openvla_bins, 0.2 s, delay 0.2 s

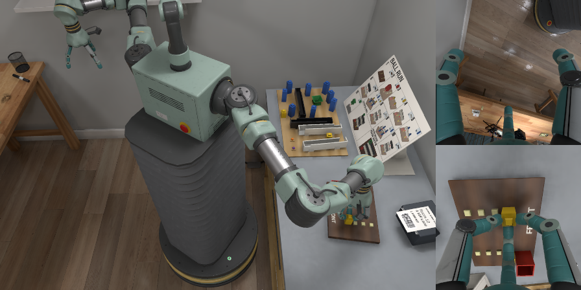R 459 243 1206, 4 72 69, -75 -44 50, 14, tips 0 -18 146, 17 10 146, -6 3 145. L -577 -376 1529, 7 64 76, 81 41 -42, 142, tips 0 82 147, 71 -41 147, -71 -41 147. Base. Camera 1170, -7 -64 -77

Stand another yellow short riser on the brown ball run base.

128 130 130 128 128 128 0 128 128 128 128 128 128 128 128 128 128 128 128 128 128 128 255 128 128 128 128 128 128 128 128 128 128 128 128
